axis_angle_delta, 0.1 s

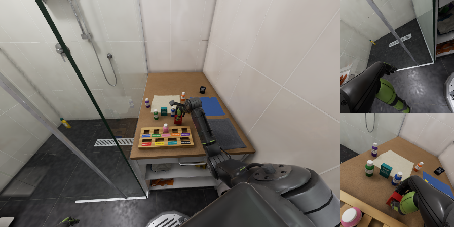R 565 -328 894, 9 22 -97, 92 -38 0, 15, tips 16 31 125, 21 62 125, 4 60 125, -13 58 122, -28 58 109. L 281 321 724, -17 0 -98, -98 0 17, 96, tips 15 12 123, 21 -106 124, 4 -106 125, -13 -107 122, -28 -104 102. Base. Head -27 42. Camera 96 -38 1423, 66 -34 -67, -45 -89 0

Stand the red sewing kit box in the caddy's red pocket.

right position: -0.1 0.0 4.0; rotation: 0.48 0.87 0.11 0.1; gripper: 0.0; thumb: 0.0 1.1 -0.3; index: 0.0 -0.4 -0.1; middle: 0.0 -0.3 -0.1; ring: 0.0 -0.1 0.0; little: 0.0 0.1 0.0
base: 0.0 0.0 0.0
head: -0.2 -0.1
